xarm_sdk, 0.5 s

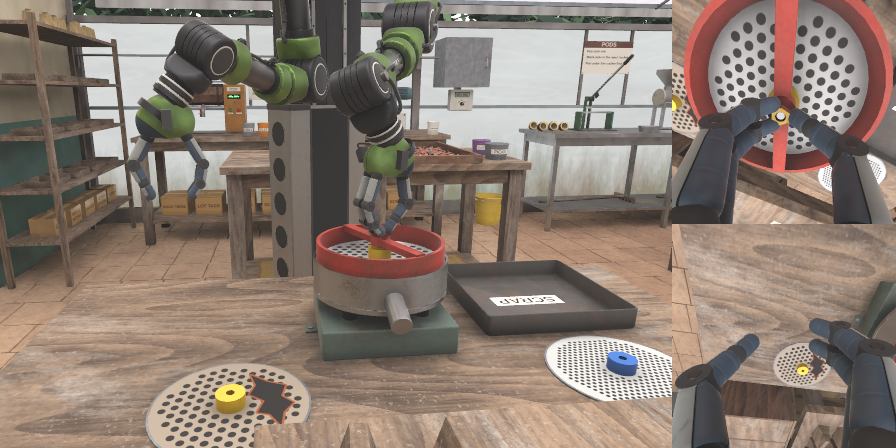R 196 -513 1032, 0 0 -100, 27 96 0, 50, tips 0 -34 146, 12 33 147, -12 33 147. L 404 -225 969, -2 -9 -100, 12 99 -9, 7, tips 0 12 145, 12 -12 146, -12 -11 146. Base. Camera 1016 -774 1189, -78 57 -26, 59 81 0
right.set_servo_cartesian([195.9, -513.0, 1032.3, -179.8, 0.1, 164.4])
right.set_gripper_position(335)
right.move_thumb(0.0, -33.9, 145.7)
right.move_index(11.5, 33.1, 146.9)
right.move_middle(-11.5, 32.7, 146.9)
left.set_servo_cartesian([404.3, -225.5, 968.8, -174.9, -0.6, 172.8])
left.set_gripper_position(45)
left.move_thumb(0.0, 12.3, 145.0)
left.move_index(11.5, -12.1, 146.0)
left.move_middle(-11.5, -10.7, 145.8)
base.move(0.0, 0.0, 0.0)

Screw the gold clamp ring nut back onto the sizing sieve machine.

right.set_servo_cartesian([195.9, -512.9, 1032.3, -179.9, 0.1, 164.5])
right.move_thumb(0.0, -33.8, 145.9)
right.move_index(11.5, 33.2, 146.8)
right.move_middle(-11.5, 32.8, 146.8)
left.set_servo_cartesian([407.2, -227.9, 969.0, -175.4, 0.2, 100.7])
left.set_gripper_position(0)
left.move_thumb(0.0, 2.0, 141.1)
left.move_index(11.5, -6.4, 143.4)
left.move_middle(-11.5, -4.9, 143.6)
